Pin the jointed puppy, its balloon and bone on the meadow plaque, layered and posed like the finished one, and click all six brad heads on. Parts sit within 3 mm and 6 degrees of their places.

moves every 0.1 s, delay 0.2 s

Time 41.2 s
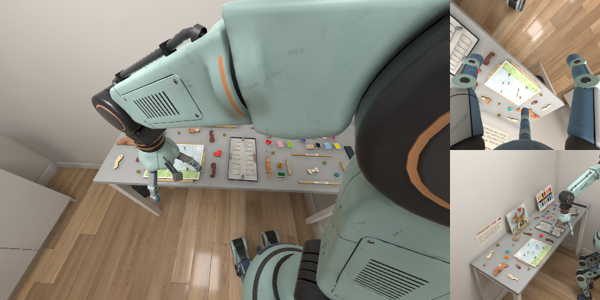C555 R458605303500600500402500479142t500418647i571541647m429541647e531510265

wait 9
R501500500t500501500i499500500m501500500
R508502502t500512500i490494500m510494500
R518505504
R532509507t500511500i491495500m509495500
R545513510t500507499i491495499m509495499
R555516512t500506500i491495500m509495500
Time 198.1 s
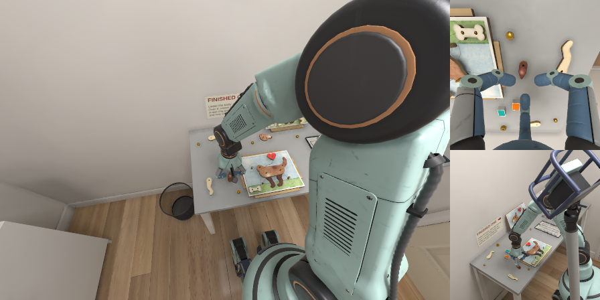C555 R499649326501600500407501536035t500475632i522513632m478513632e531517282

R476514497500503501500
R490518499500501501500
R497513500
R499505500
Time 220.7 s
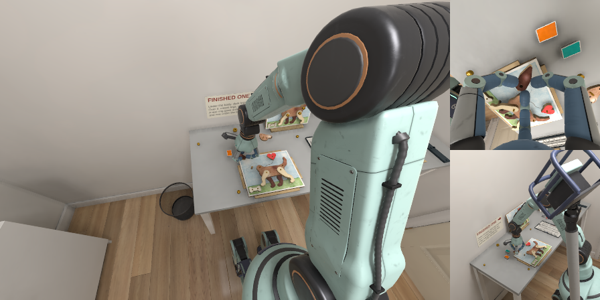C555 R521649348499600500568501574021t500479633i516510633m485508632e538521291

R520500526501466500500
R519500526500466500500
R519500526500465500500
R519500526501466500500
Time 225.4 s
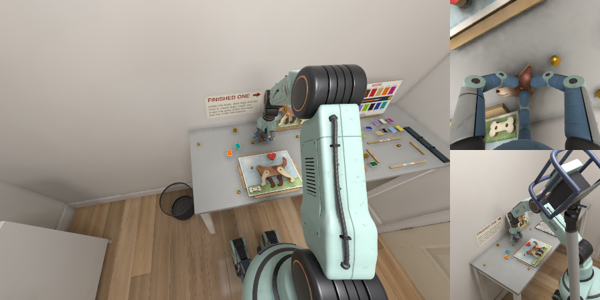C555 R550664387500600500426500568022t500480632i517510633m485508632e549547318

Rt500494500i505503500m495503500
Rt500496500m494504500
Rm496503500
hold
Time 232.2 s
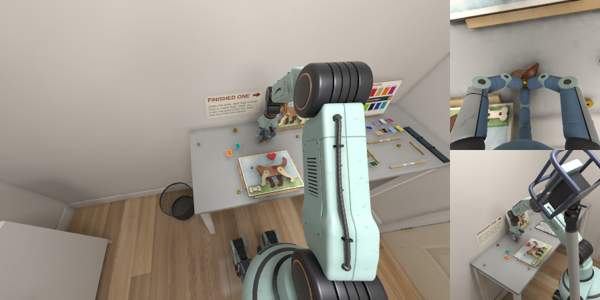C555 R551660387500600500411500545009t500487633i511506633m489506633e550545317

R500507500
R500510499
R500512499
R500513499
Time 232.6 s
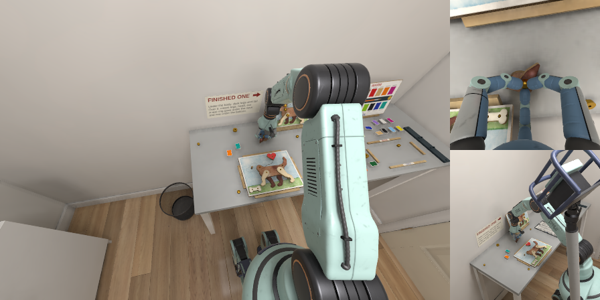C555 R551662388500600500411500545009t500487632i511506632m489506632e550546318

hold
hold
R500508499
R500503499
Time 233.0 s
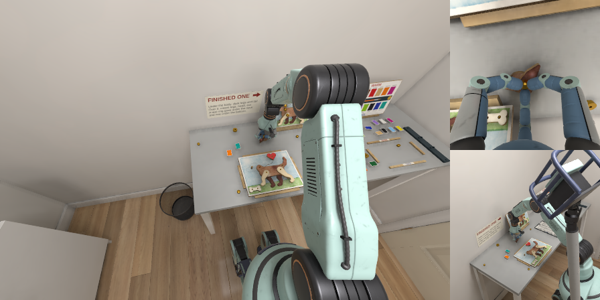C555 R551662388500600501411500545010t500487631i511506631m489506631e550546318

R500500499
R500498499
R500494500
R500491500
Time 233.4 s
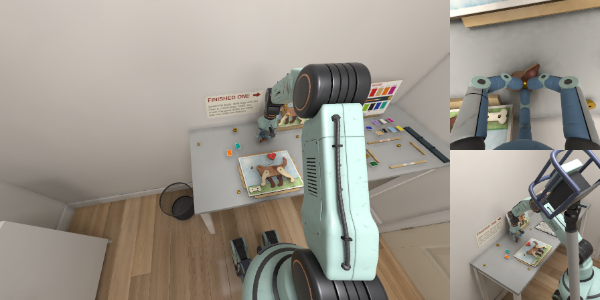C555 R551661387500600500411500545009t500487632i511506632m489506632e550546317

hold
R500498500
hold
hold
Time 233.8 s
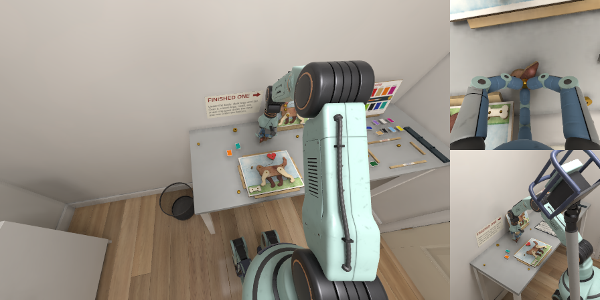C555 R551659387500600500411500545009t500487633i511506632m489506632e550544316

hold
R500501500
R500502500
R500503500
R500505500
R500505500
R500503500
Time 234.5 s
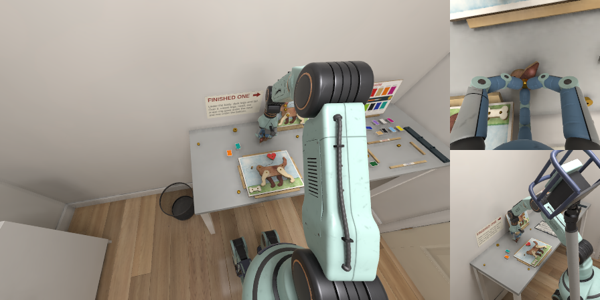C555 R551660387500600500411500545009t500487633i511506632m489506632e550545317

R500501500
hold
hold
hold
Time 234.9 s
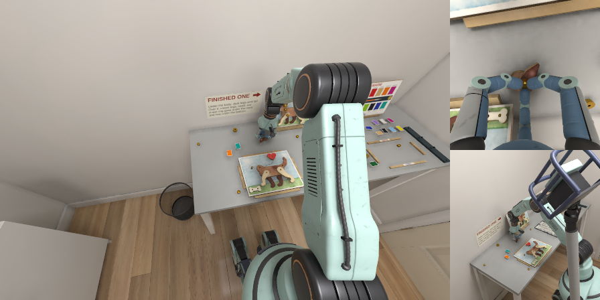C555 R551661387500600500411500545009t500487633i511506632m489506632e550545317

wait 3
R500501500
hold
R500500500
hold
Rt500501499i498499499m502499499
Ri499500500m501500500
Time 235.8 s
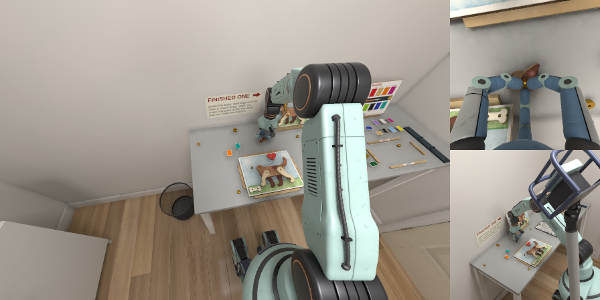C555 R551661387500600500411500545009t500487633i511506632m489506632e550545317

Rt500499500i501501500m499501500
Rt500496500i503502500m497502500
Rt500495500i504502500m496502500
hold
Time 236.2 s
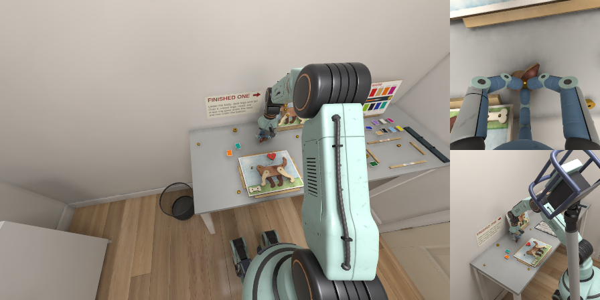C555 R551661387500600500411500545010t500487632i511506632m489506632e550545317

Ri502501500m498501500
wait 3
R500499500
R500498500
R500496500
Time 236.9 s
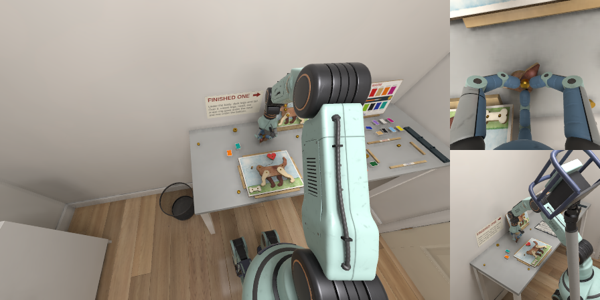C555 R551661387500600500411500545019t500482632i515508632m485508632e550545317

R500495500
R500494500
hold
hold
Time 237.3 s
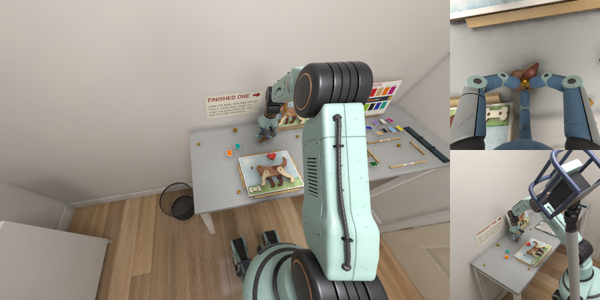C555 R551660387500600500411500545019t500482632i515508632m485508632e550545317

hold
Rt500505500i496498500m504498500
hold
Rt500505500i496498500m504498500
Rt500504500i496498500m504498500
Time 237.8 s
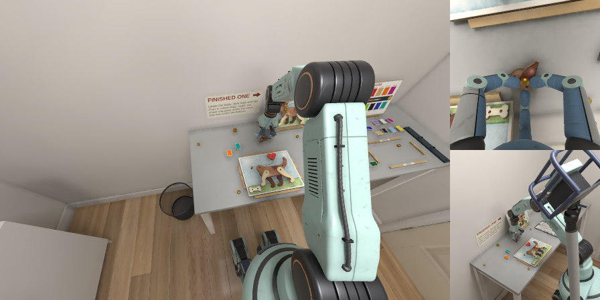C555 R551659387500600500411500545017t500483632i515508633m485508632e550544316

Rt500504500i496498500m504498500
Rt500504500i496498500m504497500
Rt500504500i496497500m504497500
Rt500504500i496497500m504497500
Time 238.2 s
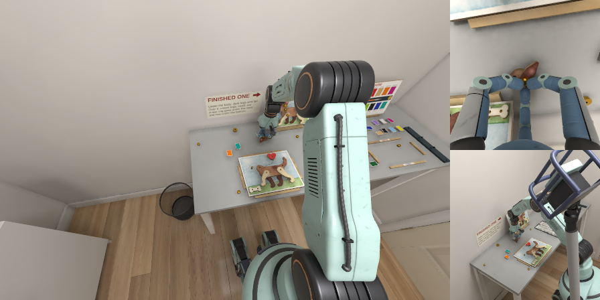C555 R551659387500600500411500545006t500489632i510506633m490506633e550544316

Rt500504500i496498500m504498500
Rt500502498i496498497m504498497
Rt500503498i496497497m505498497
Rt500503498i495497496m505497496
hold
R500501500
R500503500
R500506500
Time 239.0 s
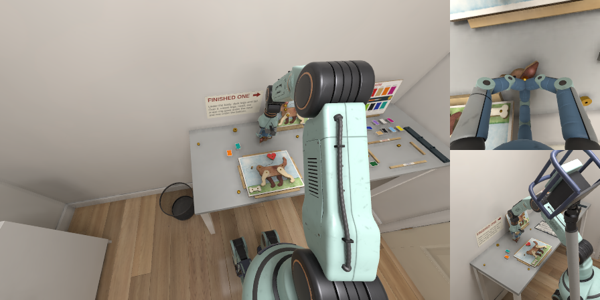C555 R551659387500600500411500545000t500493633i507504634m493503634e550544316

R500507500
R500508500
R500511500
R500514500i495498498m505499498
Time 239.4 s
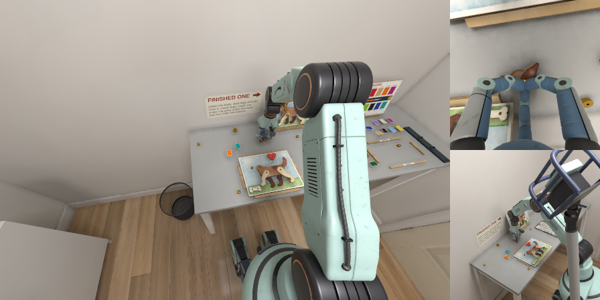C555 R551660387500600500411500545000t500493633i507504633m493503633e550545317

R500515500t500505498i492496496m508496496
R500516499t500510494i485492490m515492490
R500515499t500515490i479489483m521489483
R501512499i479489483m521489483
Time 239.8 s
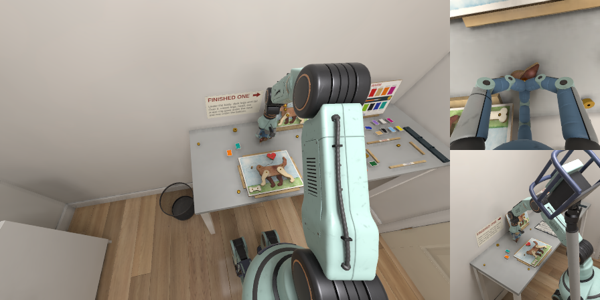C555 R551661388500600501411500545000t500493631i507503632m493503632e550546318

R501508499
R500503499
R500499499
R500497499m520489482
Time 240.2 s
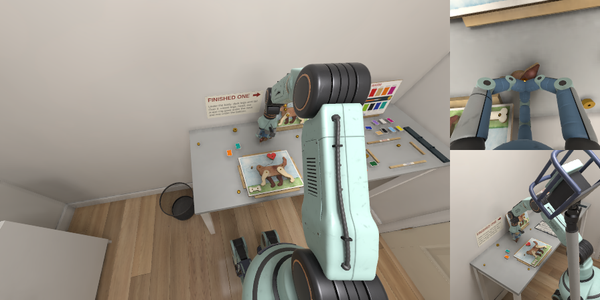C555 R551661388500600501411500545000t500494631i506503631m494503631e550546318

R500495500t500514489i481489482
R500495500
R500497500
hold
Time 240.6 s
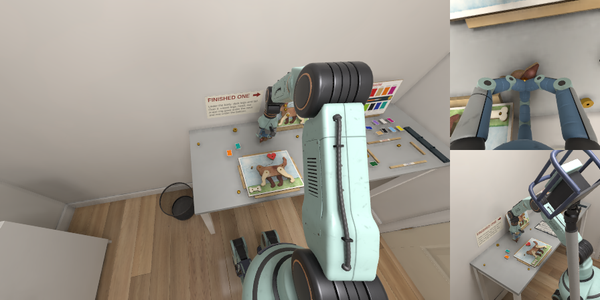C555 R551660387500600500411500545000t500494632i505503632m494503632e550545317

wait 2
Rt500508493i487493488m513493488
Rt500495498i501501496m500501496
Rt500486502i510507500m490507500
Rt500486502i512508501m489508501
